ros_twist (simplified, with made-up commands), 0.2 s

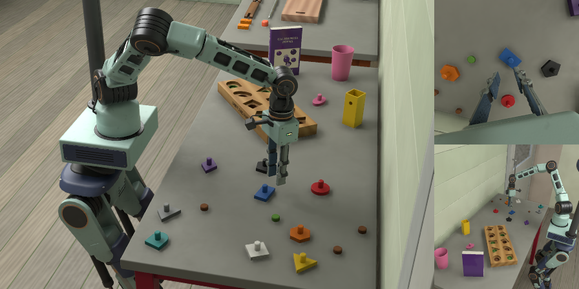R 524 -99 984, -1 1 -100, -62 79 1, 38. Base. Camera 677 -1547 1949, -19 84 -52, 98 22 1

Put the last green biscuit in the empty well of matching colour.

twist: {linear: {x: 0.038, y: -0.261, z: -0.005}, angular: {x: 0.00, y: 0.00, z: 0.00}}
gripper: {position: 0.038}
cmd_vel: {linear: {x: 0.000, y: 0.000}, angular: {z: 0.00}}
